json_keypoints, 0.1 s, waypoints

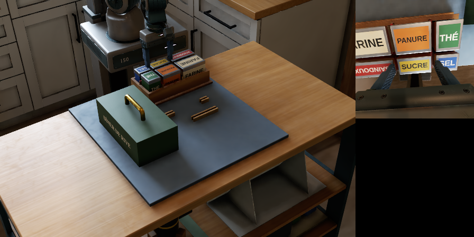R 356 -13 118, 0 0 -100, 6 -100 0, 81. Base. Camera 1726 -684 1015, -70 38 -60, 49 87 -3
{"arm": {"points": [355.8, -12.8, 238.1, 353.1, 38.1, 118.2, 359.3, -63.2, 118.0]}, "base": [0.0, 0.0, 0.000]}

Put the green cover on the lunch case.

{"arm": {"points": [379.7, -33.8, 267.3, 375.9, 17.0, 147.4, 382.9, -84.3, 147.2]}, "base": [0.0, 0.0, 0.001]}
